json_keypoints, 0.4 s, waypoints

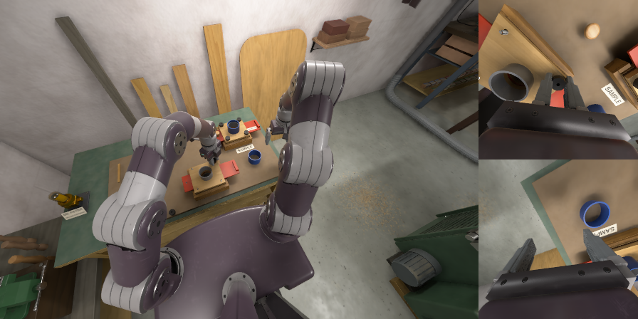R 404 -389 998, 1 0 -100, 23 97 0, 94. L 447 -67 941, 0 0 -100, 58 -82 0, 26. Base. Camera 7 -28 1612, 50 -20 -84, -37 -93 0
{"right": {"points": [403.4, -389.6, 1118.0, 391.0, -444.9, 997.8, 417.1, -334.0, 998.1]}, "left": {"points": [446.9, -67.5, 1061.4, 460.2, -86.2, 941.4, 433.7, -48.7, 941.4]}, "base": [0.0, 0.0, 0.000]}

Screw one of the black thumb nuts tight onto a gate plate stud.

{"right": {"points": [403.5, -389.7, 1117.8, 391.1, -445.1, 997.7, 417.2, -334.1, 998.0]}, "left": {"points": [446.2, -67.8, 1060.4, 443.2, -77.5, 940.4, 449.0, -57.9, 940.4]}, "base": [-0.3, 0.0, 0.000]}
